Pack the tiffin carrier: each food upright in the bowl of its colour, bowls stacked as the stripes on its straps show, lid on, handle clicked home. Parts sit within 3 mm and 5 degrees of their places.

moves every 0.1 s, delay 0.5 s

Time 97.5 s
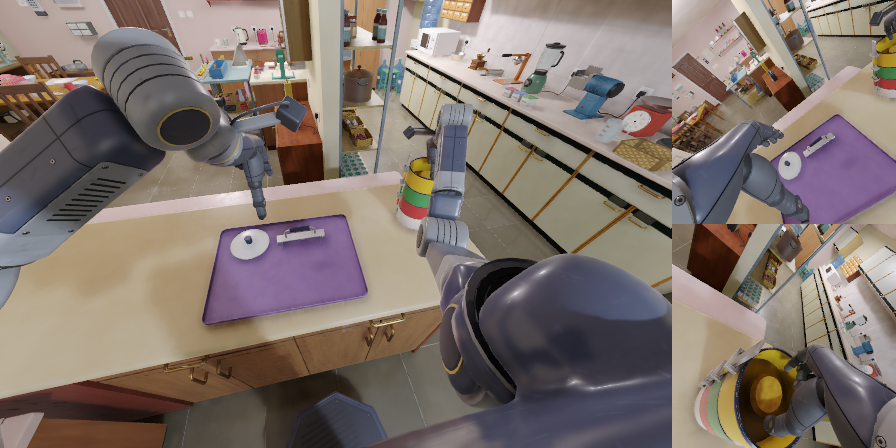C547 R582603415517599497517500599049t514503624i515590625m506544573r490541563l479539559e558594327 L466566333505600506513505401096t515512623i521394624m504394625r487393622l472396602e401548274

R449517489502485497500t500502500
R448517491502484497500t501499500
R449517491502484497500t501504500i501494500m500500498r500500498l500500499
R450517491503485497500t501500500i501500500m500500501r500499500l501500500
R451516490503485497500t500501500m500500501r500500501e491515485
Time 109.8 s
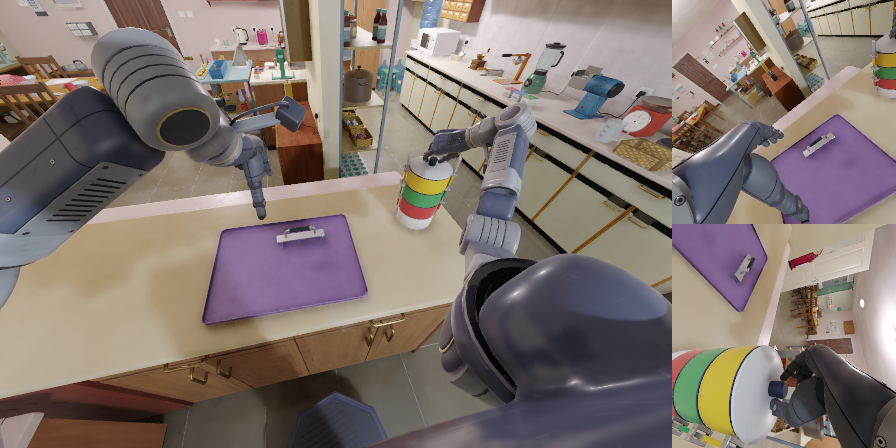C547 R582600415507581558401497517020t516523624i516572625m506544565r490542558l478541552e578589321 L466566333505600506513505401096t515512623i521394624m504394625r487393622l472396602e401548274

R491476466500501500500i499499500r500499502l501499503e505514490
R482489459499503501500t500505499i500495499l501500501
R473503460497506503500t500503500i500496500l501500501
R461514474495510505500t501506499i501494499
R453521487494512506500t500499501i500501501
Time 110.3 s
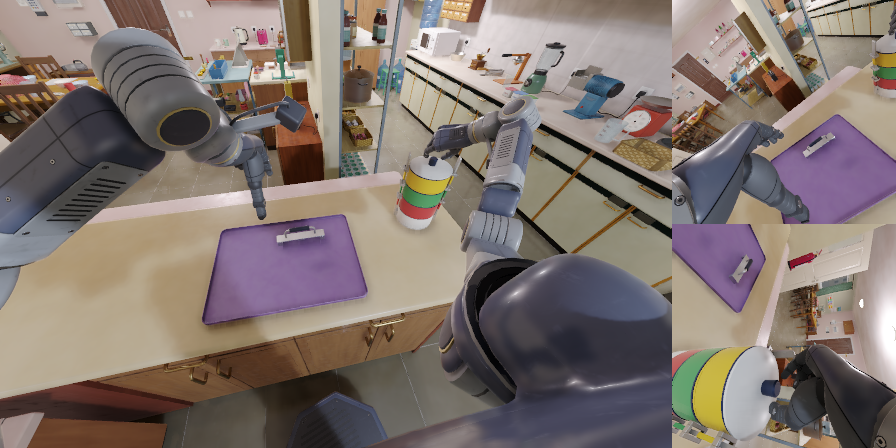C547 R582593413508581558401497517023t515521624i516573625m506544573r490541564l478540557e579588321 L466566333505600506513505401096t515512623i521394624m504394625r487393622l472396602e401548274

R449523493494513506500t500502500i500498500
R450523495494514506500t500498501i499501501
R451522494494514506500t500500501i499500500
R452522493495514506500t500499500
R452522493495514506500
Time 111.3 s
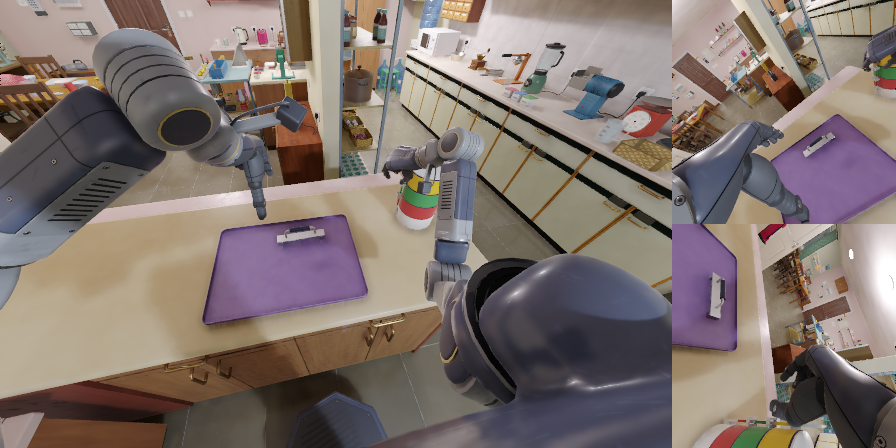C547 R542606394513590541416488554018t515524625i515570626m507544574r490540566l479539559e559617308 L466566333505600506513505401096t515512623i521394624m504394625r487393622l472396602e401548274

R452522494495513506500
R453522494495514506500
R453523494494514506500
R452523494494514506500
R452522495495514506500
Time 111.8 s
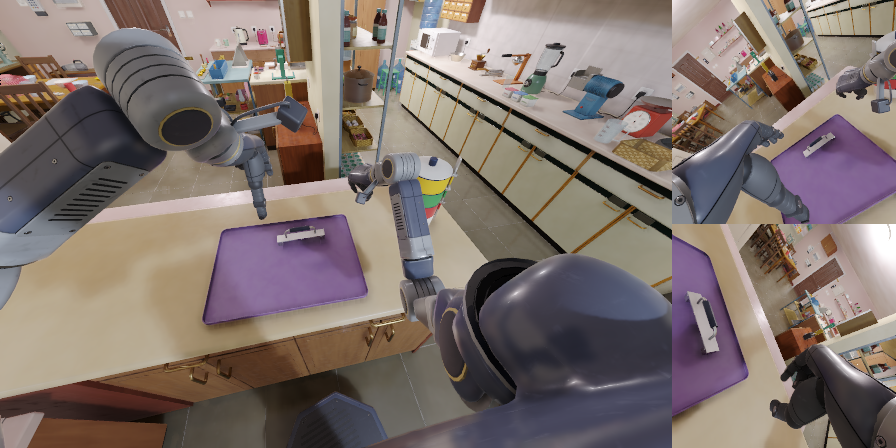C547 R515619391511596527435486575018t515524624i515570626m507544574r490540566l479539559e547623303 L466566333505600506513505401096t515512623i521394624m504394625r487393622l472396602e401548274

R453522495495514506500
R456521494495513506500
R461518494496512505500e482492507
R471513496497509504500
R482508498498506503500
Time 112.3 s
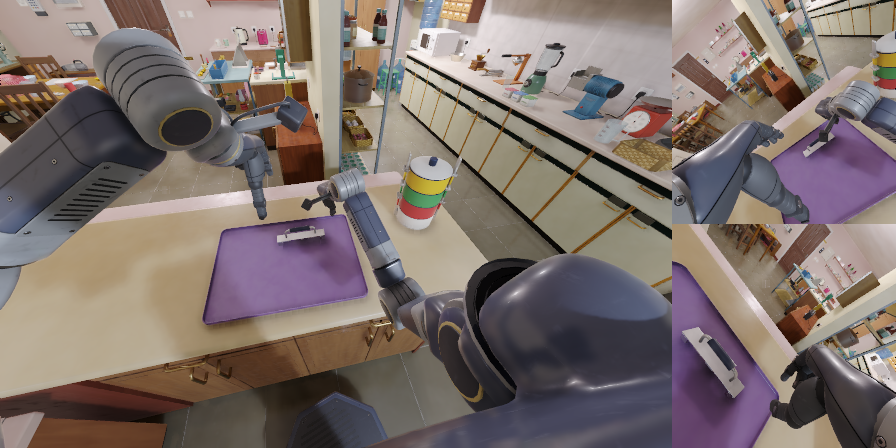C547 R489632388506599514458490590018t515524624i515570626m507544574r490540566l479539559e535623303 L466566333505600506513505401096t515512623i521394624m504394625r487393622l472396602e401548275

R492504498
hold
hold
hold
hold
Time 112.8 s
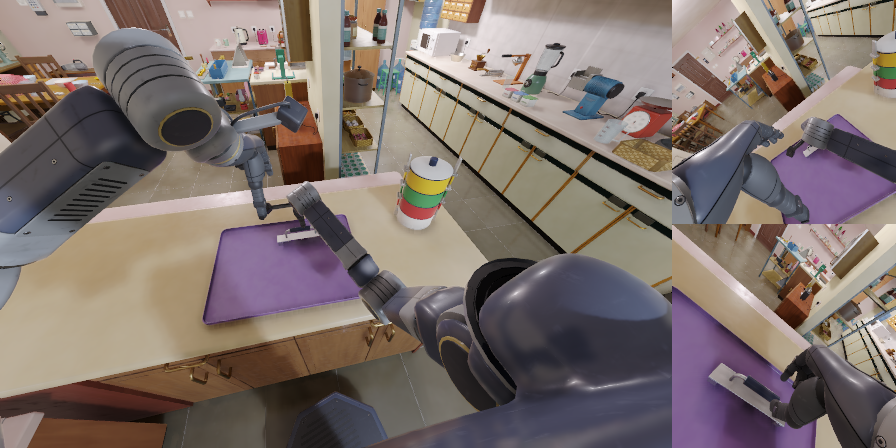C547 R469642386500600505479495598018t515524624i515570626m507544574r490540566l479539559e527620305 L467566333505600506513505401096t515512623i521394624m504394625r487393622l472396602e402548274

hold
R501499500
hold
hold
hold
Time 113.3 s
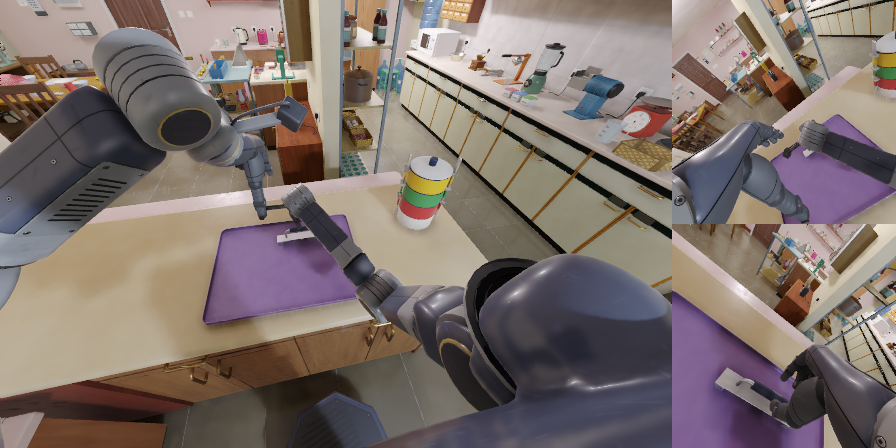C547 R467643386499600505480495598018t515524624i515570626m507544574r490540566l479539559e526620305 L467566333505600506513505401096t515512623i521394624m504394625r487393622l472396602e402548275

R501506499
R501514499
R501517499
R500516499t500504500i500495500
R500514499t500505500i500494500
R500510498i500494500
R501505498t500504500i501494500
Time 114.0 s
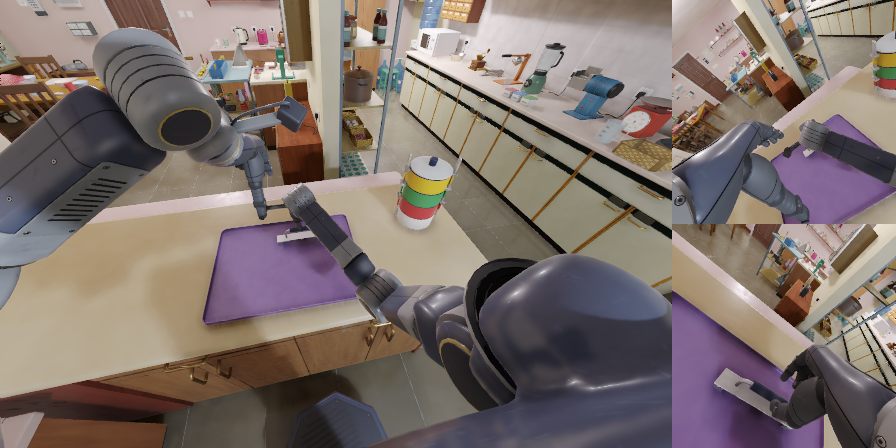C547 R468645386499600505480495598018t515524624i515570626m507544574r490540566l479539559e527620304 L467566333505600506513505401096t515512623i521394624m504394625r487393622l472396602e402548275

R500501499t500504500i501494500
Ri501494500
R500499499t500504500i501493500
Rt500502500i500496499
Rt500509497i501490496m500500498r500501498l500500499
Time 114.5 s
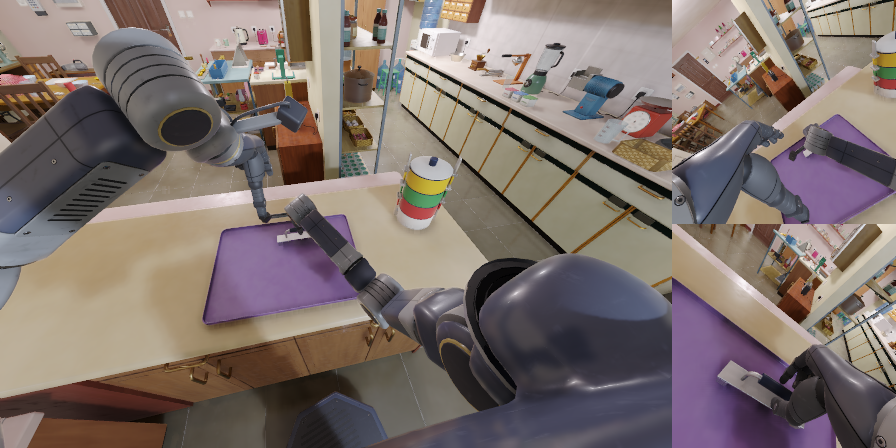C547 R468653386499600505480495598011t515528624i515564626m507544574r490540566l479539559e527622303 L467566333505600506513505401096t515512623i521394624m504394625r487393622l472396602e402548274

Rt501515495i502485494m500500497r500500497l500500497
Rt502518494i503484493m500500497
R501497499i503483493m500500497r500500497l501500497
R501488499m500500497r500500497l501501498
R503478499500501500500i503484494m500500497l501501498
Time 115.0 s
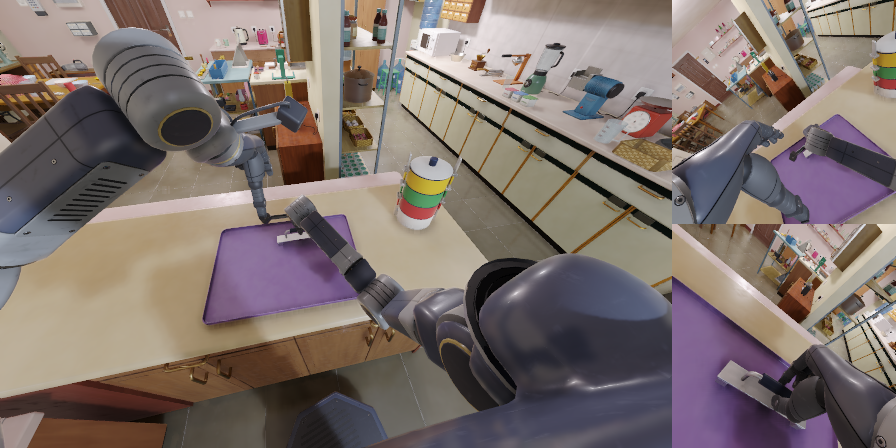C547 R468653386499600505480495598006t515530625i516558626m507544574r490540566l479539559e527622303 L467566333505600506513505401096t515512623i521394624m504394625r487393622l472396602e402548275

R513468502500502500500m500500497r500500497l500500498
R524462505500502500500
R534462507500503500500m500500497r500501497l500500498
R540465509500504500500
R542467510500504500500m500500497l500501498
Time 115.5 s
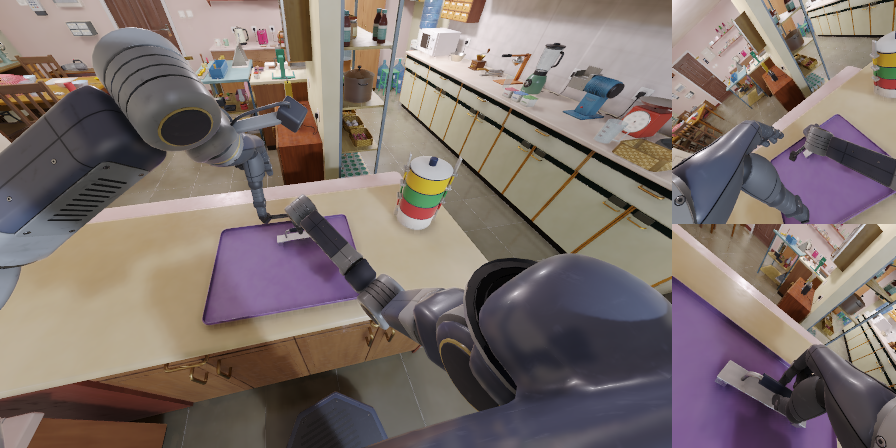C547 R468650386499600505480495598004t515532624i516557625m507544569r490540561l479540555e527621303 L467566333505600506513505401096t515512623i521394624m504394625r487393622l472396602e402548274

R542467510500504500500r499501499
R542467509500504500500
R541467509500504500500m500501499r500501499l500501499
R541467509500504500500
R541466509500504500500
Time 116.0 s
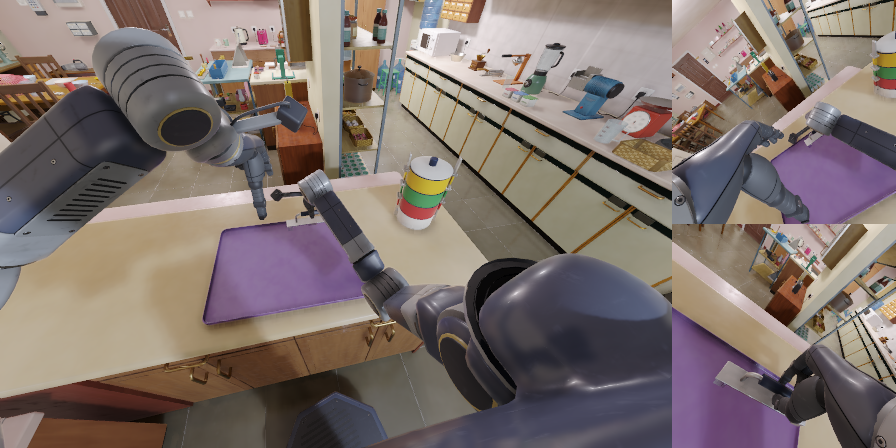C547 R484631391499600505486495599004t515532624i517557625m507544565r490541558l479540552e531619307 L467566333505600506513505401096t515512623i521394624m504394625r487393622l472396602e402548274

R542467509500504499500r499501499e514483519
R542467510500504499500e516481519
R541467510500504500500
R541466509500504500500
R541467508500504500500
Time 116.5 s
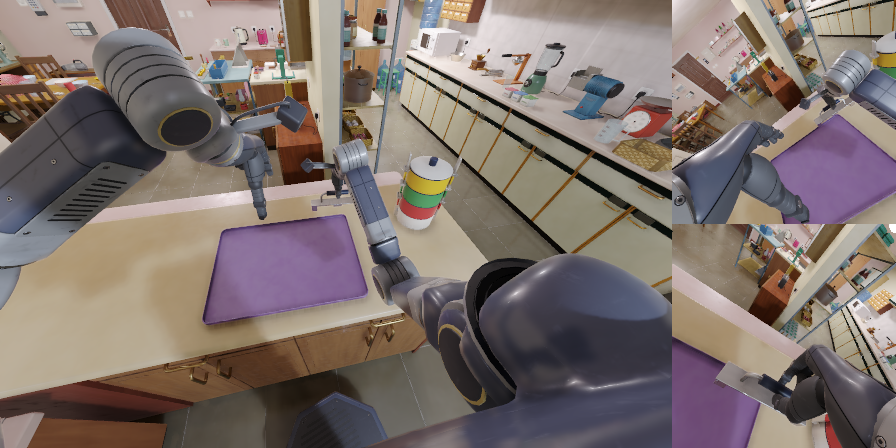C547 R507614396499600505494494600004t515532624i517557625m507545563r490542556l478541551e537613315 L467566333505600506513505401096t515512623i521394624m504394625r487393622l472396602e402548274

R541467508500504500500
R540466509500504500500
R541467509500504499500
R543470509501504499500
R545474509501504500500t503517495r500501500
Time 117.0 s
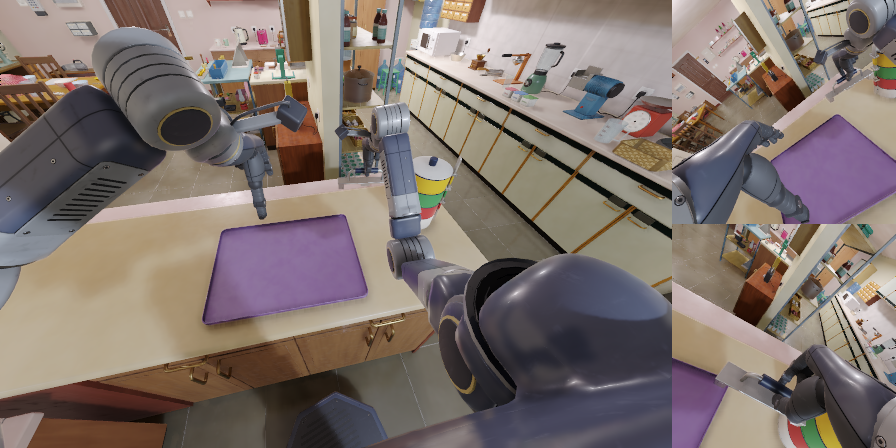C547 R530596402500600505501495600004t515532624i517557625m507545563r490543556l478542551e545602324 L467566333505600506513505401096t515512623i521394624m504394625r487393622l472396602e401548274

R547481510500504500500
R549489511500504500500
R548497511501504500500
R544502509501504499500
R533503506501503499500
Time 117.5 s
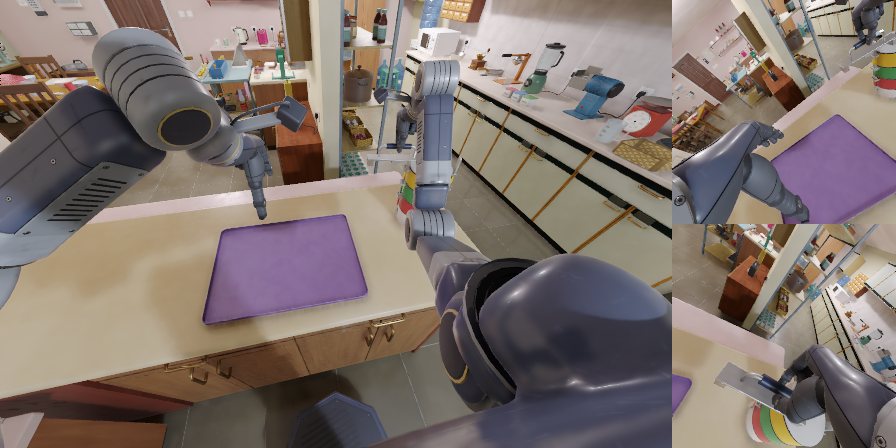C547 R553580408500600505509495600004t515532624i517557625m507545563r490543556l478542551e554588331 L467566333505600506513505401096t515512623i521394624m504394625r487393622l472396602e401548274

R521502503501502500500
R509499501
R502498499
hold
hold
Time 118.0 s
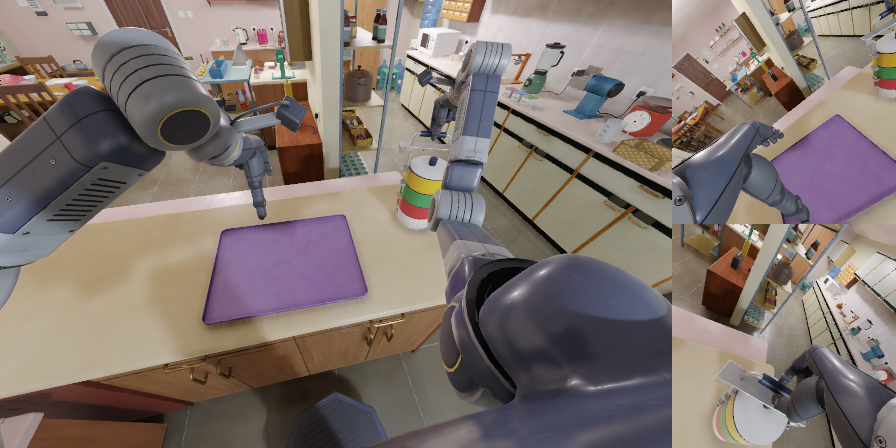C547 R578578414501600505516495599004t516532624i517557626m507545563r490543556l478542551e563580331 L466566333505600506513505401096t515512623i521394624m504394625r487393622l472396602e401548274

hold
hold
hold
R499498497
R498498496
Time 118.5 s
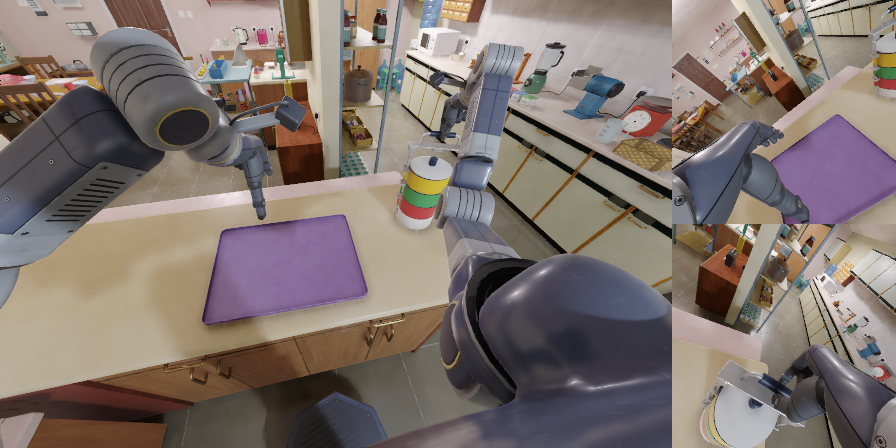C547 R582578416501600505517495598004t516532624i517557626m507545563r490543556l478542551e565579331 L466566333505600506513505401096t515512623i521394624m504394625r487393622l472396602e401548274

hold
hold
hold
R500499500497501500500
R501500500496502500500
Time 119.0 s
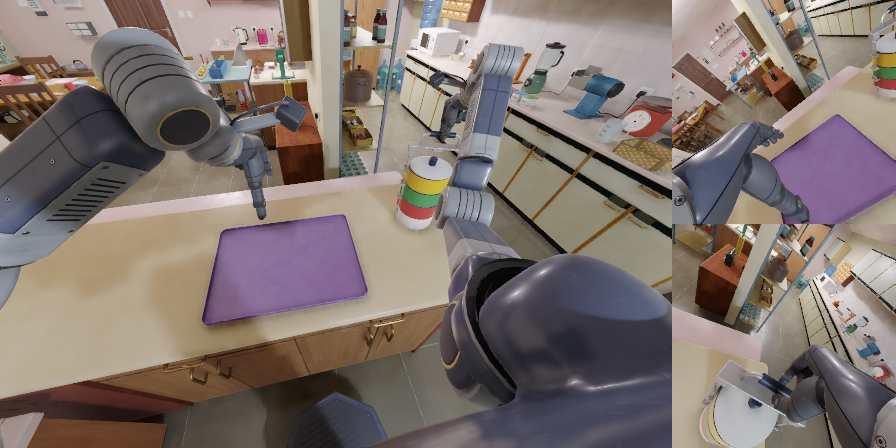C547 R582578415501600505517495598004t516532624i517557626m507545563r490543556l478542551e565579331 L466566333505600506513505401096t515512623i521394624m504394625r487393622l472396602e401548274

R500504499
R500509499499501500500
R499512498
R499511498t502513496i501488496
R499507498t500504499i500496499
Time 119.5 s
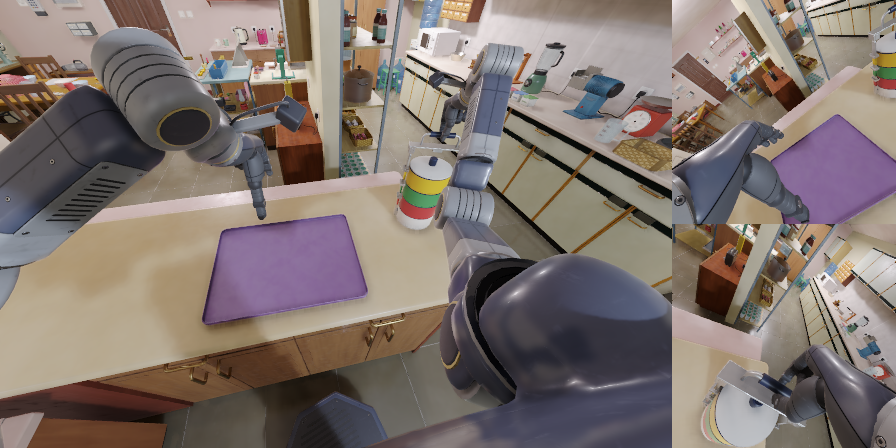C547 R582578416501600503518497598004t516532624i517557626m507545563r490543556l478542551e565577331 L466566333505600506513505401096t515512623i521394624m504394625r487393622l472396602e401548274

Rt500499500i500501500
R499499497t500498500i501502500
Rt500497500i500503500
Rt500496500i500503500
R500499498t500497500
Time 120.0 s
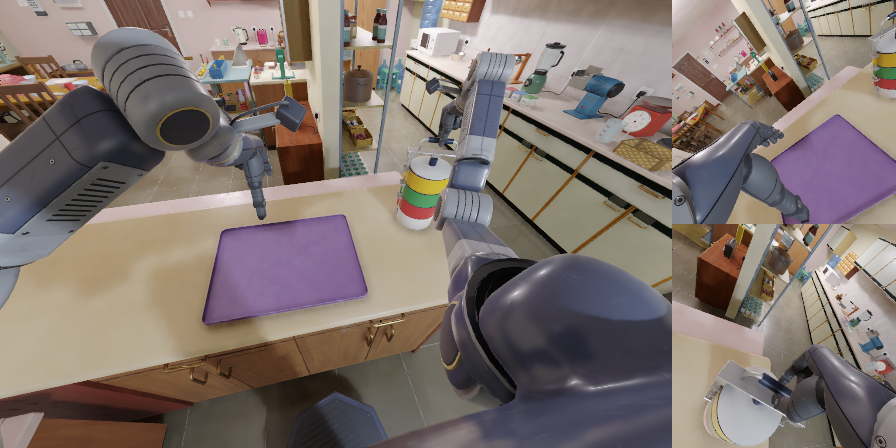C547 R583584416500600501519499598004t516532624i516558626m507545563r490543556l478542551e564581331 L466566333505600506513505401096t515512623i521394624m504394625r487393622l472396602e401548274

Rt500500499i499504500m500499503r500498502l500499502
R500502498t500501500m500498504r500498504l500499503
R499507499m500499508r500498507l501498506
R499510499t499504501i500493500m499500509r500499508l501498507
R499509498t499505500i500493499
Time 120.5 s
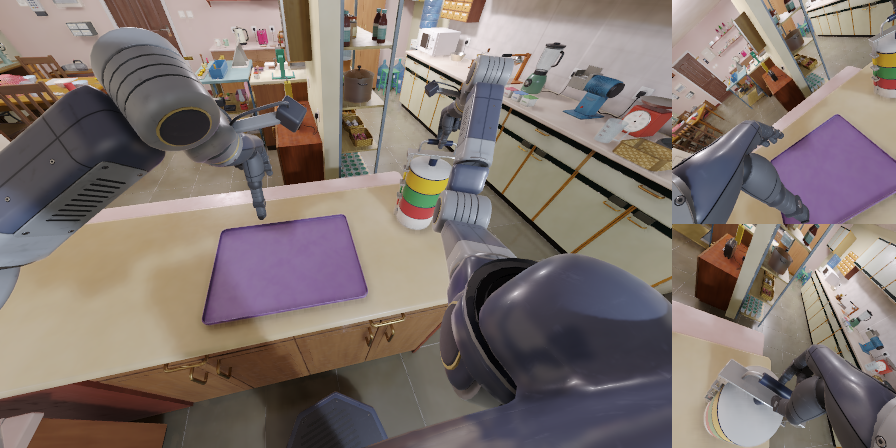C547 R583584416501600501519499598011t516528624i516562626m507545563r490543556l478542551e564581331 L466566333505600506513505401096t515512623i521394624m504394625r487393622l472396602e401548274

R499506498t500505500i501492499
R500504498t500505500m500500501
R500506498t500505500i500498500
R499512498t500501500
R499517498t500505498i500494498m500500501r500500499l500501499
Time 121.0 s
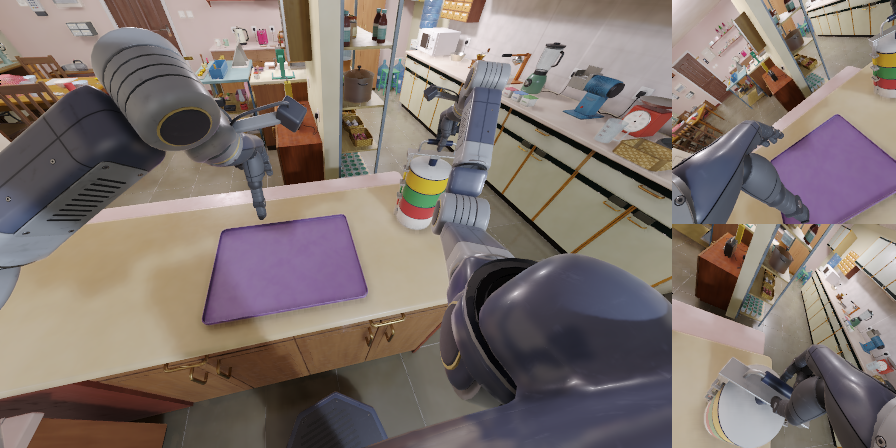C547 R583588416500600501519499598008t515530625i516562626m506543572r490540564l479539558e564584330 L466566333505600506513505401096t515512623i521394624m504394625r487393622l472396602e401548274

R499521497t501508497i502491497m500500498r500500497l501500497 L500500499
R499522497i501492498m500500498l501500497
R499521497m500500499r500500497l501501497
Rm500499500r500500497l501501497
hold
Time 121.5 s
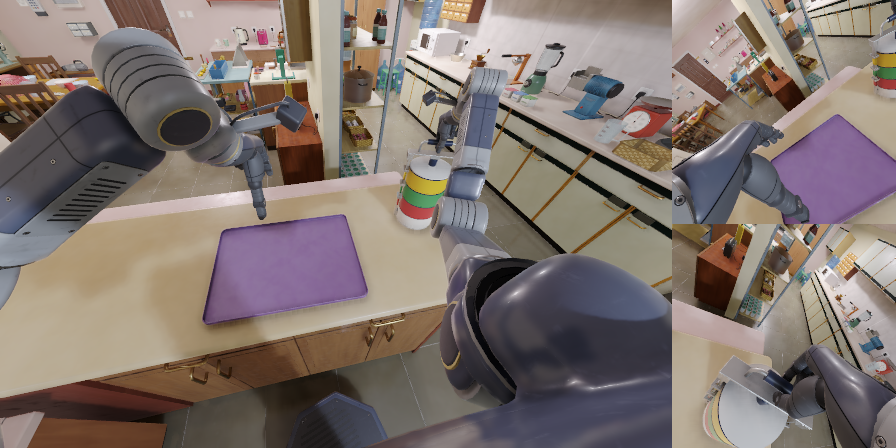C547 R583589417501600503519497598000t515535625i516556625m506544570r490541566l479539559e564585330 L466566333505600506513505401096t515512623i521394624m504394625r487393622l472396602e401548275

Rt500500502i499507502m500497508r500499503l500500502
R499518497m500496509l500499503
R499521497m500496510
R499523497t499499501m500497511r500500502l500500502
Rm500497512l500500502
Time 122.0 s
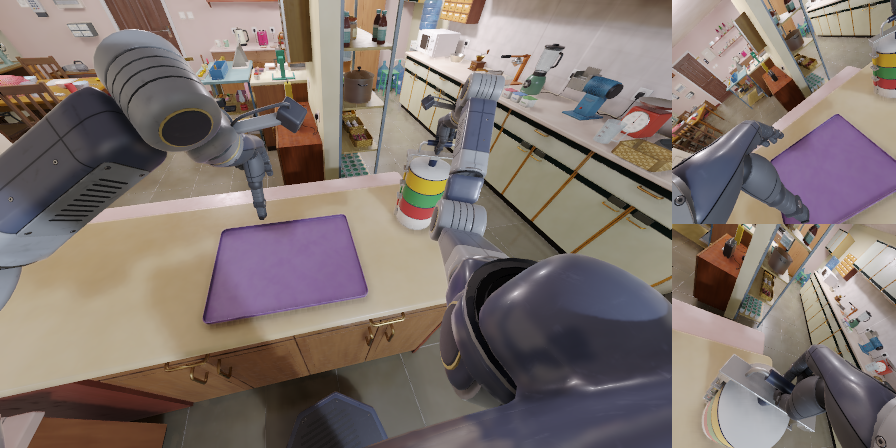C547 R583591417501600502519497598000t515538623i517550624m506548564r490541561l479540555e564586330 L466566333505600506513505401096t515512623i521394624m504394625r487393622l472396602e401549275

Rm500498512r500501501
Rm500498513
Rm500498514l500500501
R499520498m500498515
R499513498t500501499m500499515
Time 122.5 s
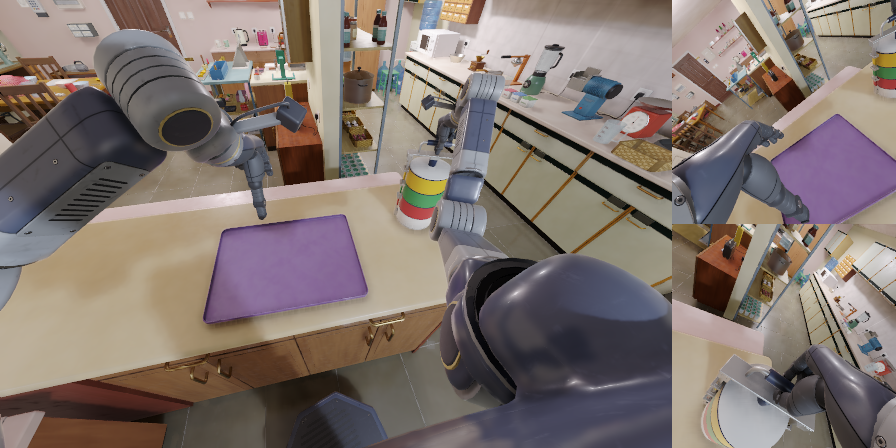C547 R583591418502600504519496598000t515537625i516556626m506546566r490540565l479539558e564586331 L466566333505600506513506401096t515512623i521394624m504394625r487393622l472396602e402549276

R499505498t500503499m500500515
R499497498t500504498m499501515
R499493498m499502513
R499492499
R500492498t500504499m500502504
Rm500500496
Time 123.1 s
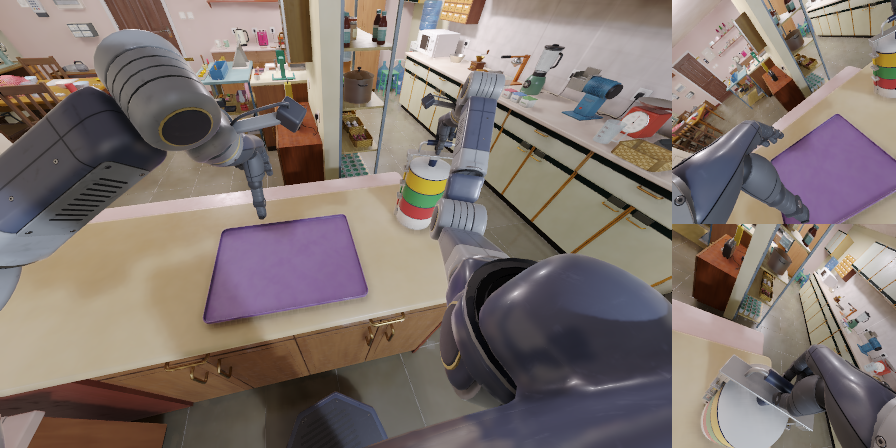C547 R583589417502600503519497598000t515535625i516556626m507542572r490540566l479539560e564585331 L466566333505600506513505401096t515512623i521394624m504394625r487393622l472396602e401549276

R499494497t501505499m500502493
Rm500499490
Rt501506498m500501495
Rt500501498i499504499m500499498
R499498498t500493498i499513498m500499498
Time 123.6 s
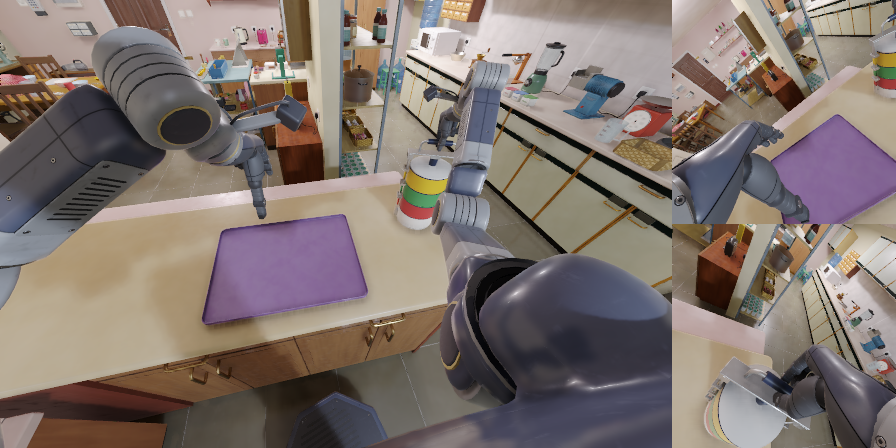C547 R583587416500600500519499598000t515535625i516556626m506544586r490540566l479539560e564582330 L466566333505600506513505401096t515512623i521394624m504394625r487393622l472396602e401548274

R499499497t500491499i499513499m500499498
R499501497t500492499i499508500
hold
Rt500498501
R500497498
